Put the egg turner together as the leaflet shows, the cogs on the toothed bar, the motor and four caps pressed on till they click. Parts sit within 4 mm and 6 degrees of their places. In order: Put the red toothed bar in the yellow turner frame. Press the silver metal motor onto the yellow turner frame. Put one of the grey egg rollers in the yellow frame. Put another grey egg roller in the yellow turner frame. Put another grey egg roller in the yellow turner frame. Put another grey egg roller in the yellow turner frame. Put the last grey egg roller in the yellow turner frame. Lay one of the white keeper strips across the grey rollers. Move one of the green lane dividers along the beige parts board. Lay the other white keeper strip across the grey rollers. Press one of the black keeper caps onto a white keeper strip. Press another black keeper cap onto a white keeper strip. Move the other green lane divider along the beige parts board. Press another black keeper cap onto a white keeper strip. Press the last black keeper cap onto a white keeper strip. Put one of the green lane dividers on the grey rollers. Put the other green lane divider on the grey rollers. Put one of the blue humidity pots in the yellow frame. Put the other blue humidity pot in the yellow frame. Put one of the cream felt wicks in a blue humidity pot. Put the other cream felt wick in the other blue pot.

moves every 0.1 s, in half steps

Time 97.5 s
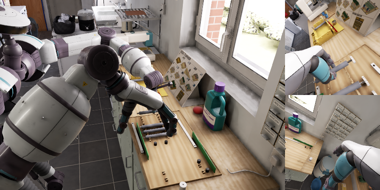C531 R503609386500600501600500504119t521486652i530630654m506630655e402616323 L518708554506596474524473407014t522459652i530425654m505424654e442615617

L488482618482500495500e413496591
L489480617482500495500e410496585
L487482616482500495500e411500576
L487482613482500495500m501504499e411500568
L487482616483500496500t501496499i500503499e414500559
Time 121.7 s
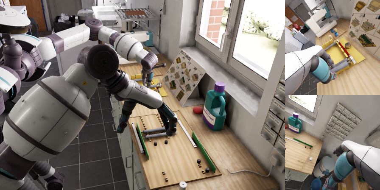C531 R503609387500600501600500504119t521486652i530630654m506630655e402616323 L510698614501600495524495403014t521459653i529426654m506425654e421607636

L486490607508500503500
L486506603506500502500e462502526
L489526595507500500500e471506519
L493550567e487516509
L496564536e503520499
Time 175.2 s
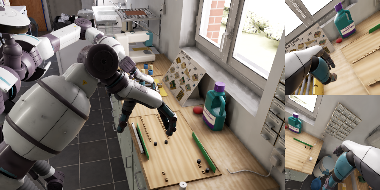C531 R503609387500600500600500504119t521486652i530630654m506630655e402616323 L509699578504600500403504474021t521464653i530423655m505422654e401610648

L482496388t500499500i500501500m500501500e564492467
L482496388499504502500m501500500e568492461
L482496388t501491498i500504499m500502499e571492456
L482496388501504503500t500499500i500499500m500501500e575494451
L483494389t500497499i500501499m500501500e576494444
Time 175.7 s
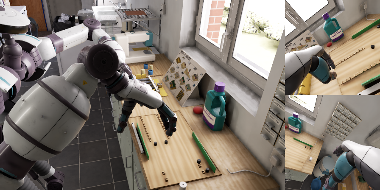C531 R502609387500600500600500504119t521486652i530630654m506630655e402616323 L504698549503600500403503477012t522457652i530427654m506424654e419608637

L482496388499504502500t499503501i500497501e575494439
L482496388499504502500e576496435
L482496388e576498430
L482496388501502503500e575498425
L483496389501504503500e572498418
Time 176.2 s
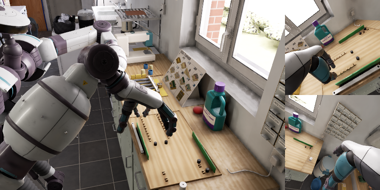C531 R503609387500600500600500504119t521486652i530630654m506630655e402616323 L500696520501600500402501479016t521461653i530424655m506424654e439607620

L483508389e569506419
L483524397499502502500e564516415
L488544423e549528432
L493558452500502500500e532536454
L494556480e516536479
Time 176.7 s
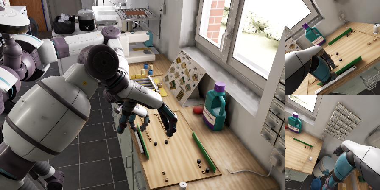C531 R503609386500600500600500504119t521486652i530630654m506630655e402616323 L496704498500600500402500481016t521461653i530424655m506424654e454612601

L500536496e505522492
L499516502
hold
hold
L501500498
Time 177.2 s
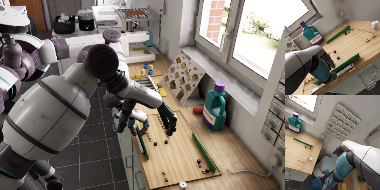C531 R502609387500600500600500504119t521486652i530630654m506630655e401616323 L496709497500600500402500482016t521461653i530424655m506424654e454615600

hold
hold
hold
hold
L506504502
L513512501
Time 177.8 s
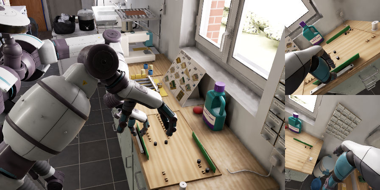C531 R502609387500600500600500504119t521486652i530630654m506630655e402616323 L496709497500600500402500482016t521461653i530424655m506424654e454615600

L521522504
L526530505
L521532504
L513532501e503514495
L504526500498500499500
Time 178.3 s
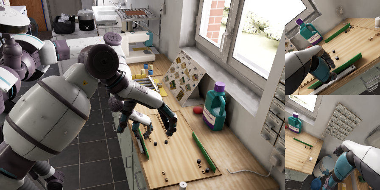C531 R503609387500600500600500504119t521486652i530630654m506630655e402616323 L501717498500600500402500482016t521461653i530424655m506424654e455620599

L502520501
L500510500
L500504500
hold
Lt500498500i500503499m500501500
Lt500495500i500506499m500504500
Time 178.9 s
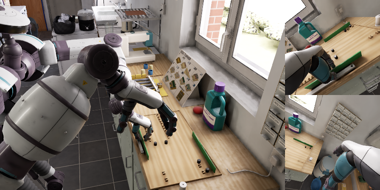C531 R503609387500600500600500504119t521486652i530630654m506630655e402616323 L502719498500600500402500482016t521460653i530425655m506424654e455621599

Lt500495500i500506500m500504500
Lt500495500m500504500
Lt500496500i500504500m500504500
Lt500496500i500506500m500504500
Lt500495500m500505500
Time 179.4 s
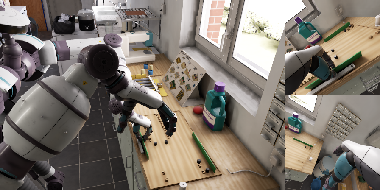C531 R503609387500600500600500504119t521486652i530630654m506630655e402616323 L502719498500600500402500482003t522454654i530432655m506430654e455621599

Lt500500499i500500499m500505500
Lt500498499i500504499m500499500
Lt501491497i500508497m500500499
Lt501484495i500512496m500502498
L500494500t502480494i499514495m500505498
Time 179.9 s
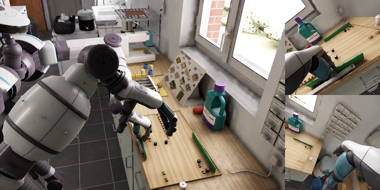C531 R503609387500600500600500504119t521486652i530630654m506630655e402616323 L502719498500600500402500482000t521453653i530434655m506432654e455621599

L500488500
L500478500t502482494
L500472500m501506497
L500474500e499480502
L500484500
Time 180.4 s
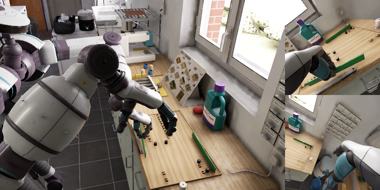C531 R503609387500600500600500504119t521486652i530630654m506630655e402616323 L502714498500600500402500482000t521452653i529434655m506432654e454618599

L500492500
hold
hold
hold
L500488500
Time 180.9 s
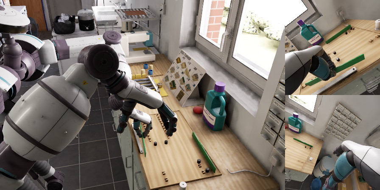C531 R503609387500600500600500504119t521486652i530630654m506630655e401616323 L502713498500600500402500482000t521452653i529434655m506432654e454617599

L502476501
L513458509
L529450518e490466515
L558468535e488472518
L582496550e487490520
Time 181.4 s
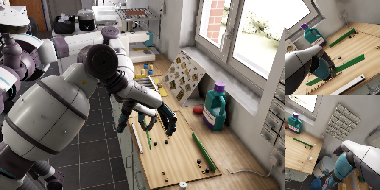C531 R502609387500600501600499504119t521486652i530630654m506630655e401616323 L510704503500600500402500482000t521452653i529434655m506432654e452611603

L594514561e487504520
L599514561e489506517
L596514562500498500500e493508510
L594516561e497510505
L595514559e499510502
